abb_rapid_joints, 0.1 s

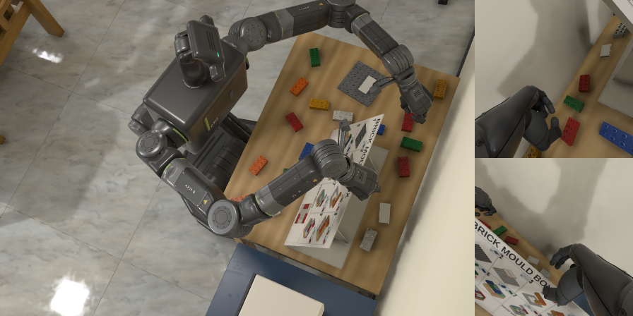R joints 108 11 -70 72 76 -93 40, 562 15 301, -16 -3 -99, 93 33 -16, 43, tips 15 18 124, 24 76 125, 6 76 125, -10 40 66, -22 39 59. L joints 57 59 -37 97 65 -72 11, 556 348 107, 0 0 -100, -97 26 0, 1, tips 17 -35 107, 18 -59 108, 7 -44 75, -10 -40 66, -21 -39 60. Torso joints 220. Base. Camera 752 -407 1801, -31 19 -93, 79 59 -15
T_ROB_R: MoveAbsJ [107.7,11.1,-70.0,72.0,76.3,-92.6,40.5], vmax, fine, tool0;
T_ROB_R: g_MoveTo 43.2;
T_ROB_R: Set_thumb [15.2,17.7,124.2];
T_ROB_R: Set_index [23.6,75.9,125.2];
T_ROB_R: Set_middle [6.5,76.0,125.1];
T_ROB_R: Set_ring [-10.0,40.2,66.5];
T_ROB_R: Set_little [-21.5,39.4,59.1];
T_ROB_L: MoveAbsJ [56.8,59.1,-37.3,97.4,64.9,-72.4,11.1], vmax, fine, tool0;
T_ROB_L: g_MoveTo 1.2;
T_ROB_L: Set_thumb [17.4,-35.1,106.7];
T_ROB_L: Set_index [18.1,-59.0,108.3];
T_ROB_L: Set_middle [6.6,-43.6,74.6];
T_ROB_L: Set_ring [-10.1,-40.2,66.3];
T_ROB_L: Set_little [-21.0,-38.8,59.8];
Set_torso [219.7];
Set_base [0.0,0.0,0.0];

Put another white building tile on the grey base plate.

T_ROB_R: MoveAbsJ [109.2,2.5,-70.4,55.1,79.6,-98.1,40.0], vmax, fine, tool0;
T_ROB_R: g_MoveTo 43.6;
T_ROB_R: Set_thumb [15.3,17.2,124.1];
T_ROB_R: Set_index [23.4,75.4,124.9];
T_ROB_R: Set_middle [6.4,75.6,124.9];
T_ROB_R: Set_ring [-10.8,40.3,66.0];
T_ROB_R: Set_little [-21.3,39.5,59.1];
T_ROB_L: MoveAbsJ [56.8,59.1,-37.3,97.5,64.9,-72.4,11.2], vmax, fine, tool0;
T_ROB_L: g_MoveTo 1.0;
T_ROB_L: Set_thumb [17.3,-35.2,106.7];
T_ROB_L: Set_index [17.8,-59.3,108.2];
T_ROB_L: Set_middle [6.6,-43.6,74.7];
T_ROB_L: Set_little [-20.6,-38.9,59.9];
Set_base [0.0,0.2,0.0];
